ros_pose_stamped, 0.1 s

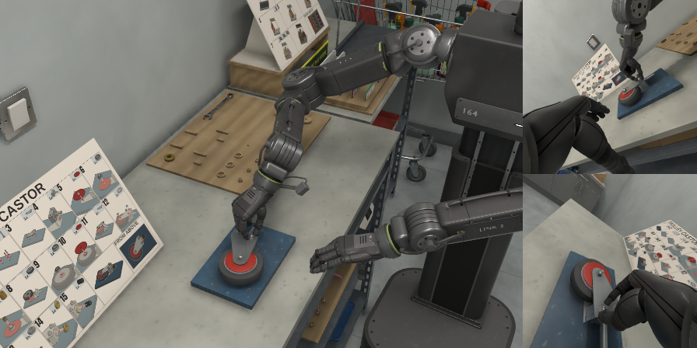R 553 -395 71, 0 0 -100, 92 -39 0, 4, tips 13 28 105, 13 51 105, 6 38 58, -9 34 52, -18 34 46. L 588 -168 117, 12 -27 -96, -41 87 -29, 81, tips 13 10 103, 18 -89 104, 3 -90 105, -11 -90 102, -24 -88 86. Base. Camera 1316 101 938, -68 -41 -61, -52 85 0
right_pose: {position: {x: 0.5528, y: -0.3953, z: 0.0706}, orientation: {x: -0.833, y: -0.554, z: 0.002, w: 0.000}}
right_gripper: {position: 0.0041}
right_thumb: {thumb_x: 0.0126, thumb_y: 0.0275, thumb_z: 0.1045}
right_index: {index_x: 0.0134, index_y: 0.0505, index_z: 0.1053}
right_middle: {middle_x: 0.0057, middle_y: 0.0379, middle_z: 0.0578}
right_ring: {ring_x: -0.0085, ring_y: 0.0343, ring_z: 0.0516}
right_little: {little_x: -0.0183, little_y: 0.0341, little_z: 0.0465}
left_pose: {position: {x: 0.5885, y: -0.1678, z: 0.1167}, orientation: {x: -0.215, y: 0.965, z: -0.144, w: 0.031}}
left_gripper: {position: 0.0806}
left_thumb: {thumb_x: 0.0126, thumb_y: 0.0104, thumb_z: 0.1033}
left_index: {index_x: 0.0177, index_y: -0.0891, index_z: 0.1042}
left_middle: {middle_x: 0.0033, middle_y: -0.0896, middle_z: 0.1052}
left_ring: {ring_x: -0.0105, ring_y: -0.0901, ring_z: 0.1021}
left_little: {little_x: -0.0237, little_y: -0.0879, little_z: 0.0857}
base: {forward: 0.0000, left: 0.0000, turn_left: 0.000}

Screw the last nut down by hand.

right_pose: {position: {x: 0.5531, y: -0.3953, z: 0.0706}, orientation: {x: -0.833, y: -0.554, z: 0.002, w: 0.000}}
right_gripper: {position: 0.0092}
right_thumb: {thumb_x: 0.0122, thumb_y: 0.0246, thumb_z: 0.1046}
right_index: {index_x: 0.0144, index_y: 0.0550, index_z: 0.1053}
right_middle: {middle_x: 0.0057, middle_y: 0.0379, middle_z: 0.0573}
right_ring: {ring_x: -0.0086, ring_y: 0.0343, ring_z: 0.0516}
right_little: {little_x: -0.0179, little_y: 0.0341, little_z: 0.0458}
left_pose: {position: {x: 0.5885, y: -0.1677, z: 0.1166}, orientation: {x: -0.215, y: 0.965, z: -0.144, w: 0.031}}
